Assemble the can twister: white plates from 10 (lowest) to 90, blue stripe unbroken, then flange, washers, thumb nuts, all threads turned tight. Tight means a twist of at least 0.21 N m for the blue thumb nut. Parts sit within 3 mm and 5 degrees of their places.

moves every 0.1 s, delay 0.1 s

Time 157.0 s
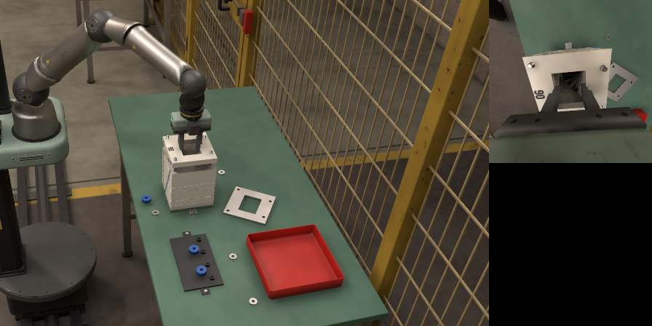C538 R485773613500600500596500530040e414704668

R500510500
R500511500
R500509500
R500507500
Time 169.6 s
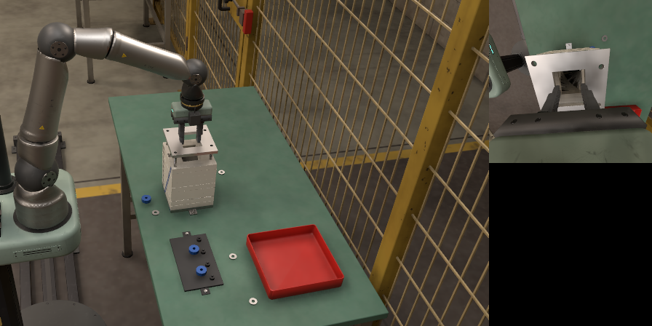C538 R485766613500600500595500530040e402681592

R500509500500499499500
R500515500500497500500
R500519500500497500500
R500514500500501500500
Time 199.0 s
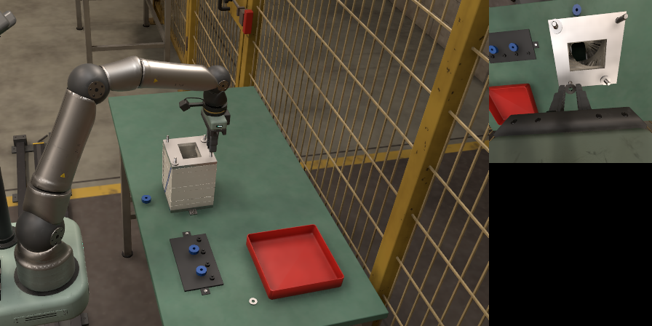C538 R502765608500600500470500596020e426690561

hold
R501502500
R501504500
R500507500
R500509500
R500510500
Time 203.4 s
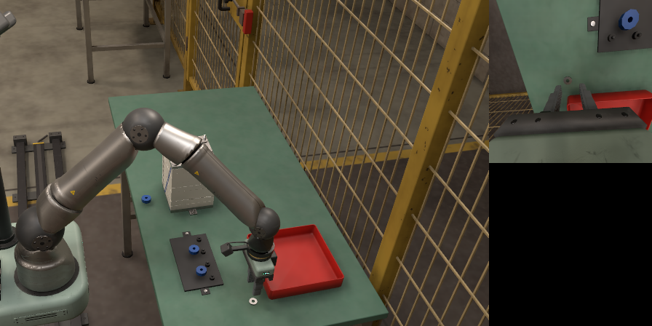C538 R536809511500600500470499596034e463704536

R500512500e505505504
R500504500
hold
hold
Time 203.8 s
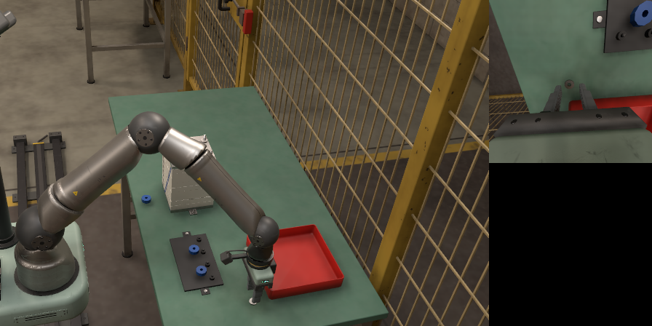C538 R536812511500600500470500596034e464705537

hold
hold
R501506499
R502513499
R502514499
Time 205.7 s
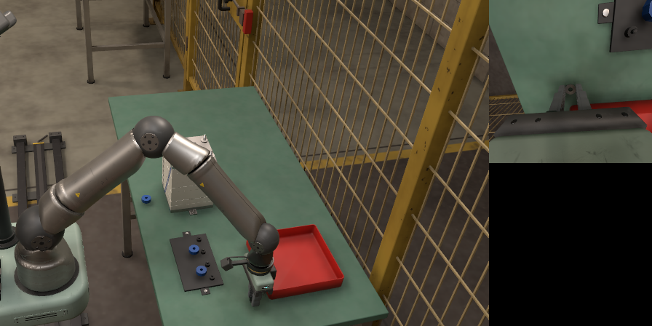C538 R537815511500600500470500596020e466706537

R490468516
R483470527
R477476536
R475480540
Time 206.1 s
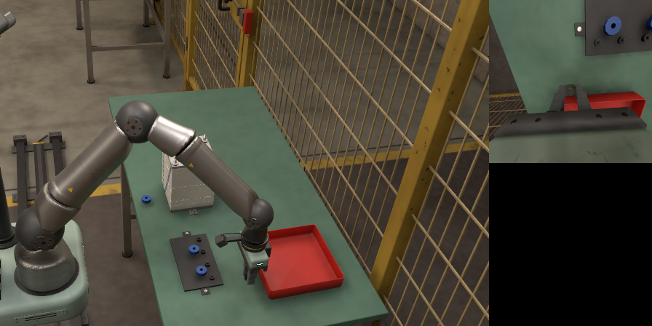C538 R530802522500600500470500596020e454697541

R475481541e469484514
R475481541e469486513
R475481541
R475481541
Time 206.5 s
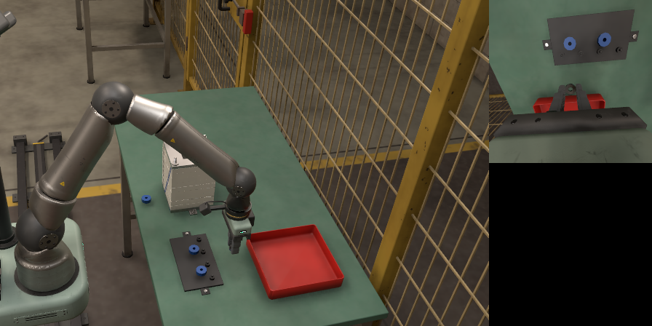C538 R518793541500600500470500596020e440690546

R475481541
R475481541
R475481541
R475481541
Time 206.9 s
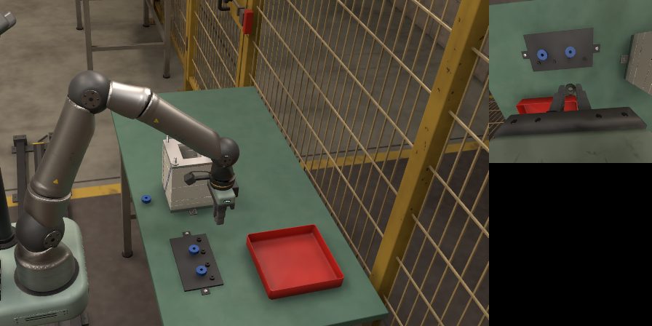C538 R507785559500600500470500596020e427685546

R475481540
R476481541
R475481541
R475481541
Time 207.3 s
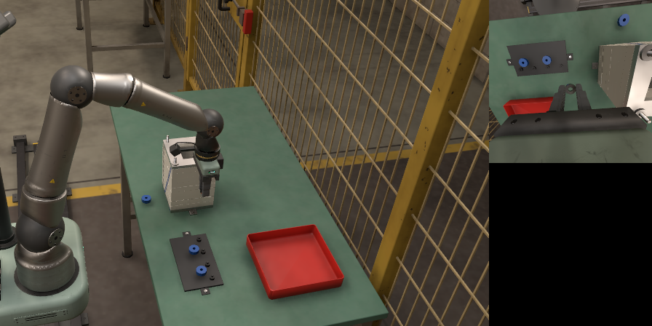C538 R496776577500600500470500596020e419682544

R475481541
R475482541
R476481541
R475481541
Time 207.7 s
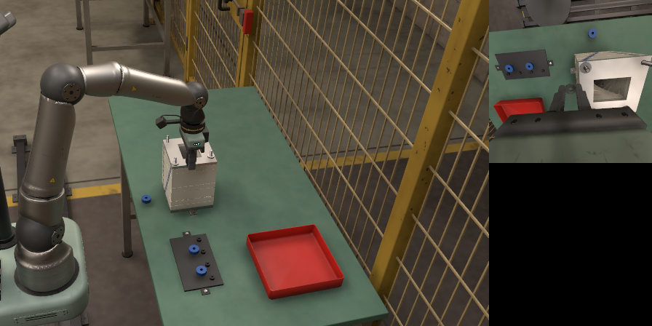C538 R485767595500600500470500596020e414682545

R475483541e492502512
R475485542
R475489542
R478498536
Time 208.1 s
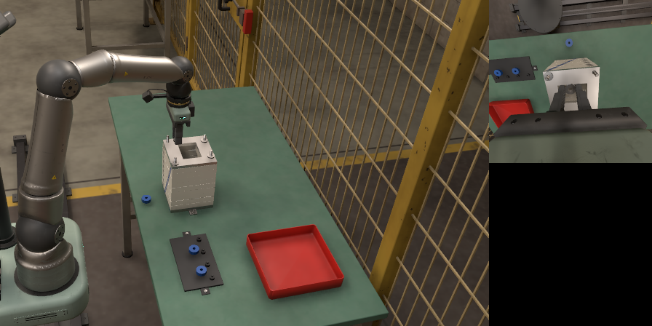C538 R473761614500600500470500596020e411683551

R482507528
R489511517
R496511506
R500507501
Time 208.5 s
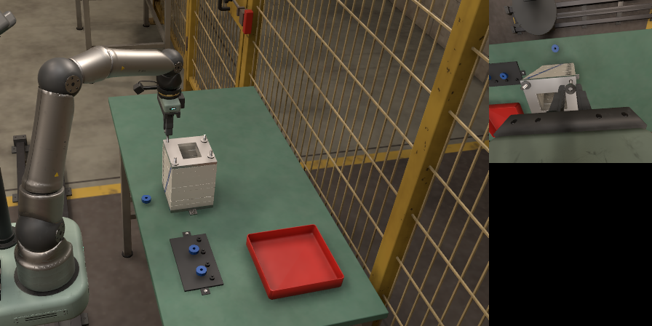C538 R468765622500600500470500596020e411684555

hold
hold
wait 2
R500502500
R499504500
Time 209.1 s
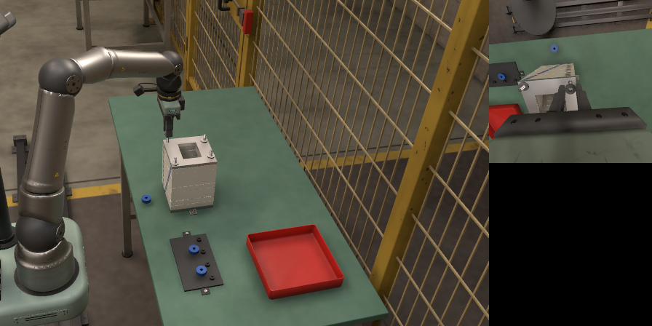C538 R468765622500600500470500596020e411685555

R499507500
R500509500
R501511500
R500511500
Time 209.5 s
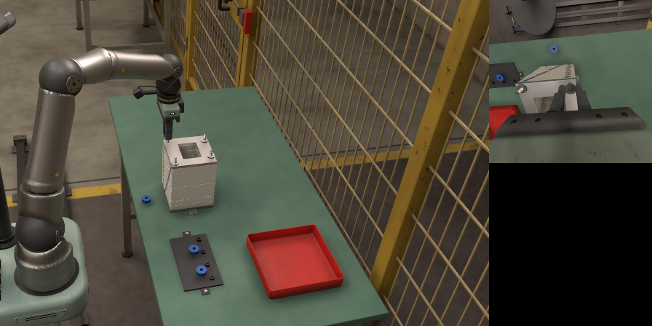C538 R468769622500600500470500596020e411685556

R499509500
R500508500
R500505500
R500502500
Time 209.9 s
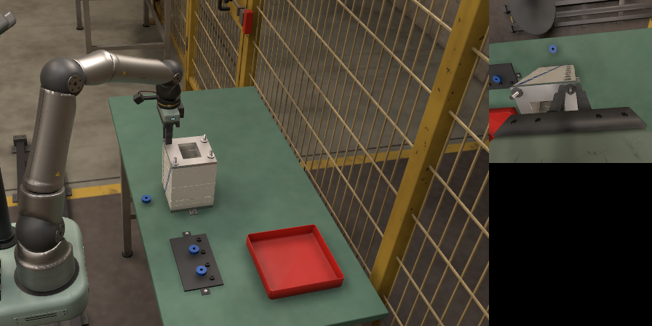C538 R468773622500600500470500596020e412685557

hold
hold
R500500500500500500514
hold
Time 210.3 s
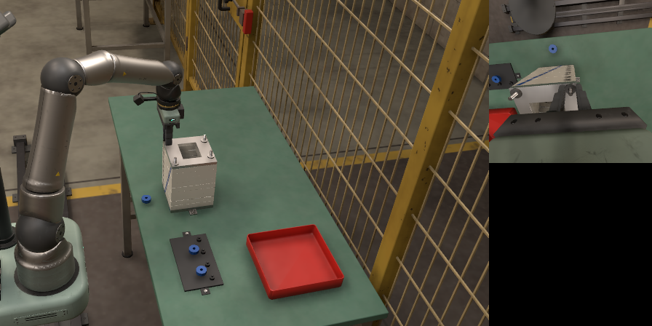C538 R468773622500600500470500596034e412685557

hold
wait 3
R500494500
R500486500
R498480498500499500508
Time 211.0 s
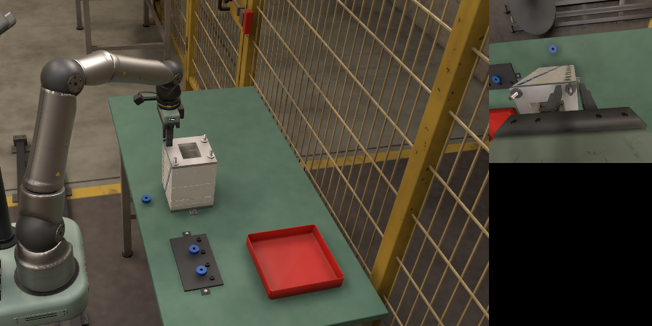C538 R468771622500600500470500596034e411685556

R496478495500497500500
R488481486500494500500
R477487474500490500500
R471495467500489500500
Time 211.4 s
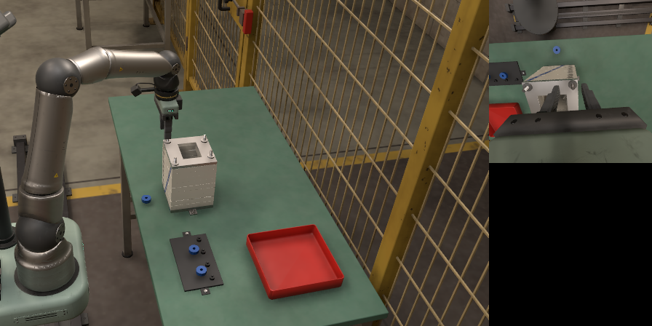C538 R464762618500600500464500593042e408681546

R471504466500488500500
R476519472499487500500
R485535481499487500500
R494547491500487501500
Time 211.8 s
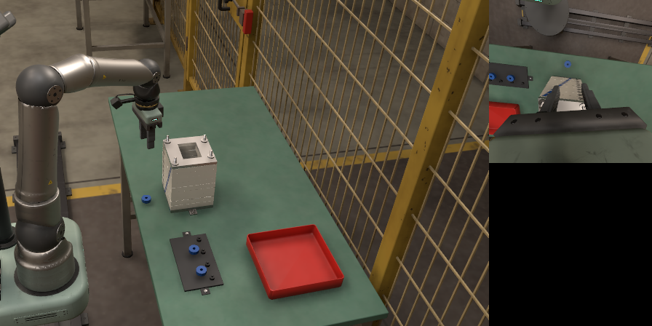C538 R452768604500600500446500584042e405678534

R500552497500488501500
R503554501500489500500
R504554502500489500500e507509536
R504551501500491500500
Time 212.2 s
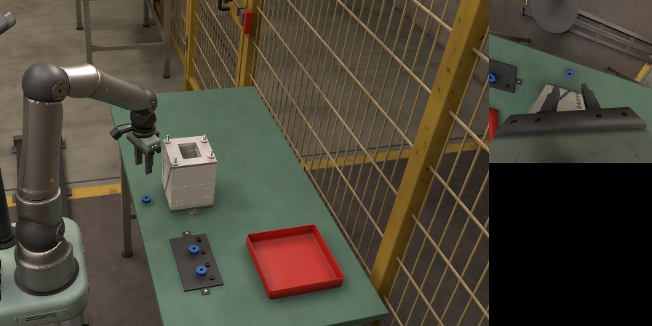C538 R452791603499600500432500573042e408681546

R503545501500495499500
R503535500500498499500
R502523500
R500512500
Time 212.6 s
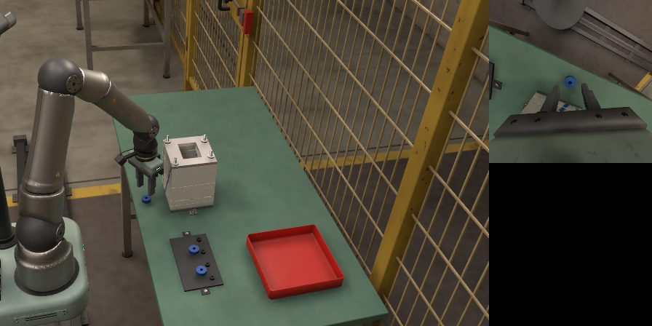C538 R454809603500600500427500568042e412686558

R500504500
hold
hold
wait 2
R500507500
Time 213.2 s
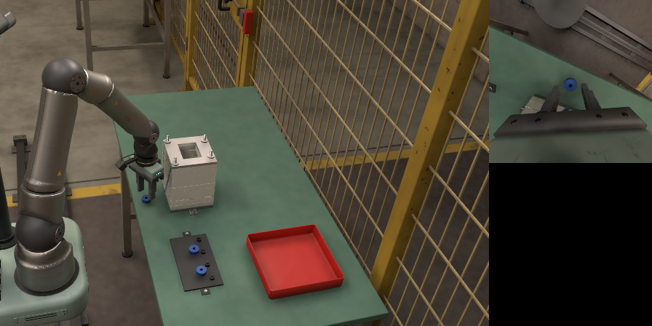C538 R454811603500600500427500568042e412686558

R500513500
R500514501
R500512500
R500508500
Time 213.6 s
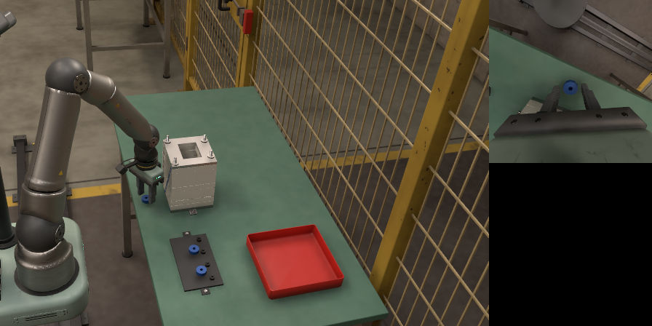C538 R454816604500600500427500568042e414688562

R500504500
R500502500
hold
hold
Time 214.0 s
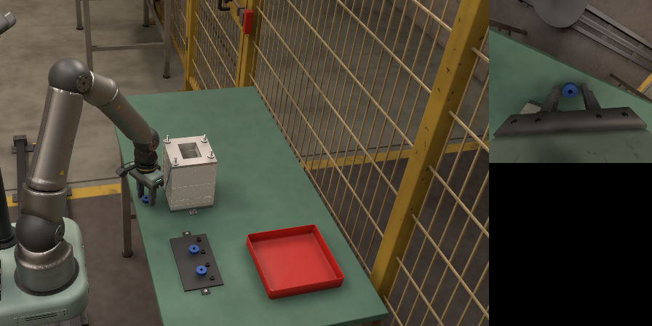C538 R454818604500600500427500568042e414689563

R500500500500500500460
R500500500500500500460
R500500500500500500471
hold
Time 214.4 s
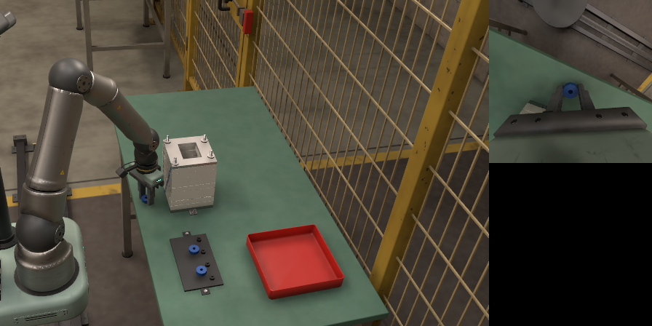C538 R454818604500600500427500568029e414689563

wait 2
R499490499
R497480499500499500500
R495472498500494500500
R495467499500489500500
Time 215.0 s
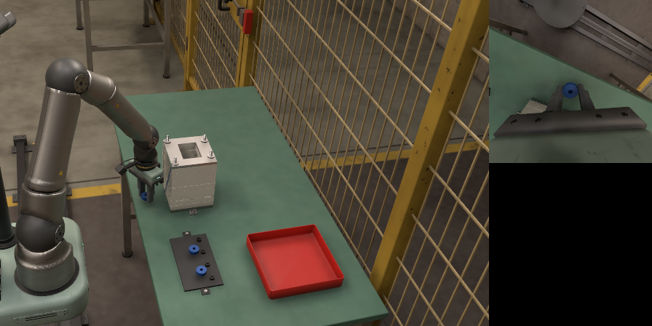C538 R453812603500600500425500567029e412685557

R496466499500483501500
R496468499500478501500
R496468498500473500500
R495466498500469500500
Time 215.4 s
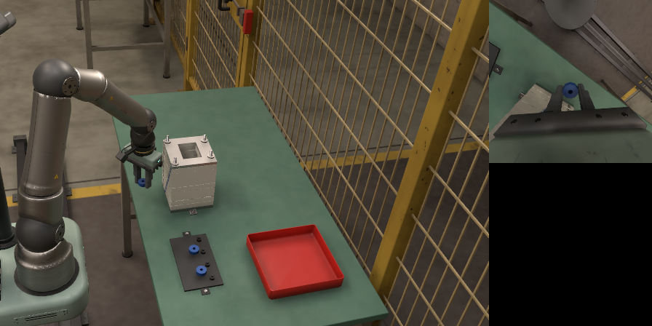C538 R451797603500600501409499542029e409681545

R494465499500467500500
R495464499499466500500
R495464498499466500500
R495464499500465500500
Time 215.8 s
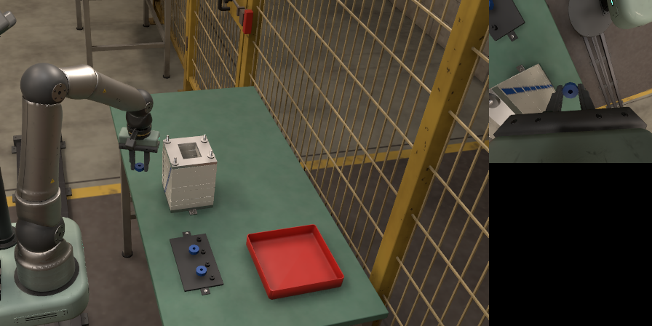C538 R449781602500600500400500492029e406678534

R497466498500465500500
R501469498500466500500
R506474498500466500500
R511478497500465500500
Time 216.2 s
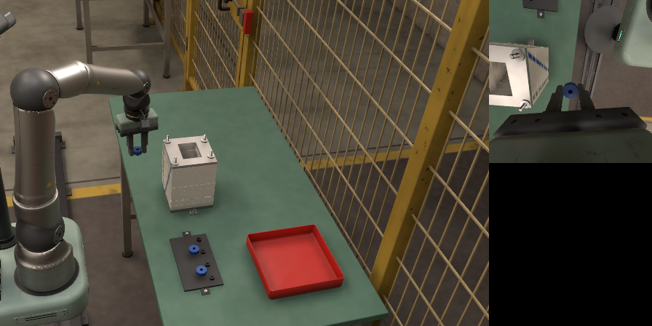C538 R449766601500600500419500442029e404678528

R518484496500465500500
R523489495500465500500
R529494495500465500500
R533498494500466500500
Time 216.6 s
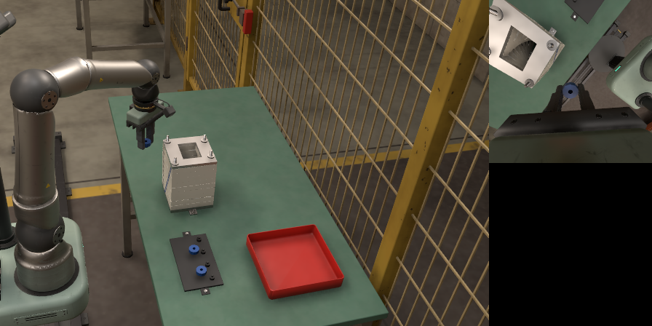C538 R457760599499600500461500408029e405678530

R533502494500467500500
R529503495500469499500
R523505496500473499500
R518506497500477500500
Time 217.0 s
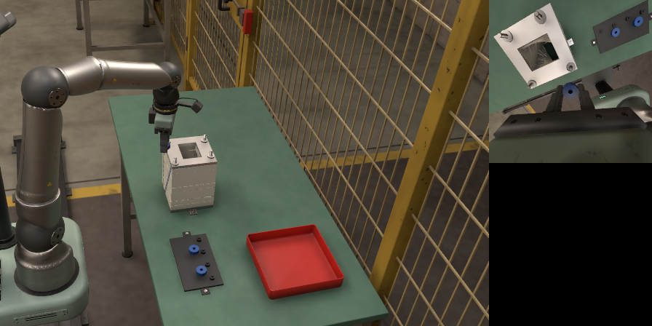C538 R471760597500600500508500400029e410679535

R513507498501481500500
R508507499501485499500e501501507
R504506500500490499500
R501505501500495500500
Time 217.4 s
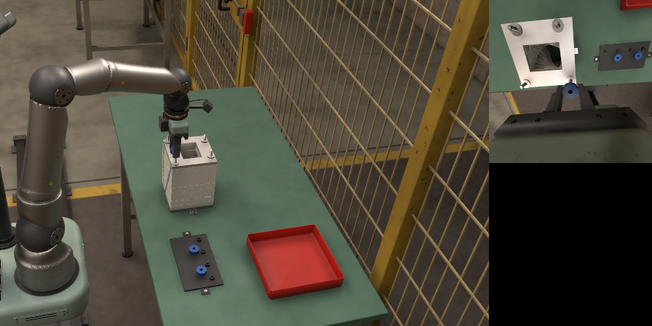C538 R476764596500600500535500406029e411679538

R501503499500498500500
hold
hold
hold
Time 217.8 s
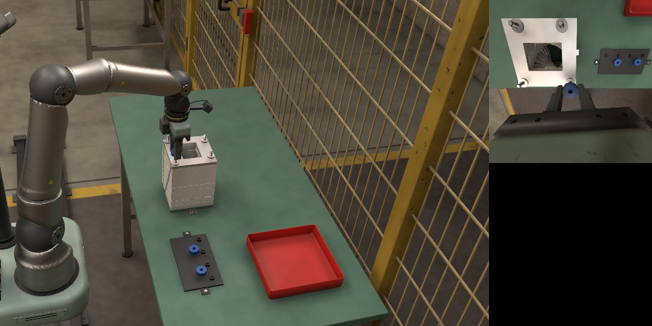C538 R476765596500600500538500407029e411680538

hold
R499501500
R499504500
R500507500
R500510500
R500511500
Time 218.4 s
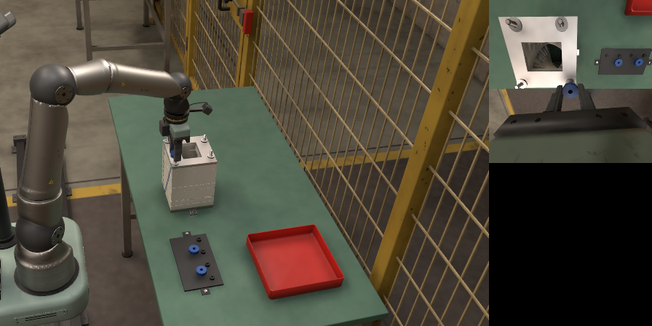C538 R476767596500600500538500407029e411680539

R500510500
hold
hold
R500501500500523500500
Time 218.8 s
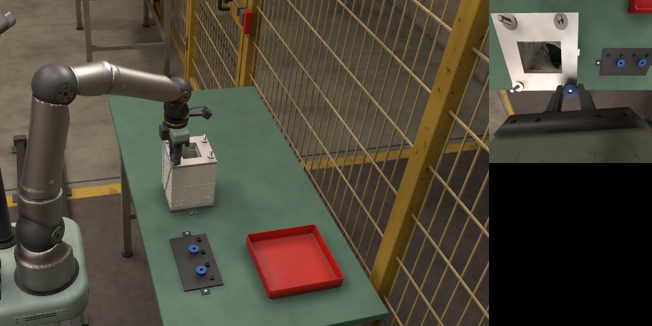C538 R476770596500600500538500407029e412680540

R500501500500546500500
R500501500500553500500
R500501500500555500500
R500501499500555500500
